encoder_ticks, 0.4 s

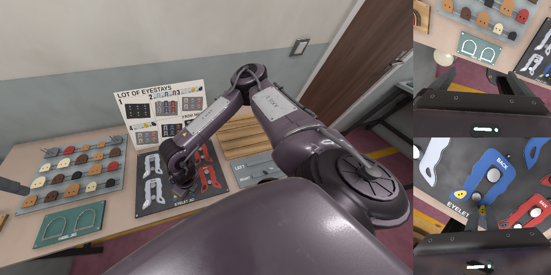R joints 88 24 -115 121 -69 -15 -21, 306 -65 24, 0 0 -100, 45 -89 0, 15. L joints -22 131 22 107 -71 34 129, 446 362 273, 0 0 -100, 0 -100 0, 110. Torso joints 796. Base. Head -31 53. Camera 119 -37 631, 51 -32 -80, -52 -85 0
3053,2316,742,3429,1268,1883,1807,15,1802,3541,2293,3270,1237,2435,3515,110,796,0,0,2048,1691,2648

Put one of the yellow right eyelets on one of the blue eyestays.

3045,2315,736,3421,1275,1875,1799,8,1802,3542,2293,3269,1238,2435,3515,110,796,0,0,2048,1691,2648
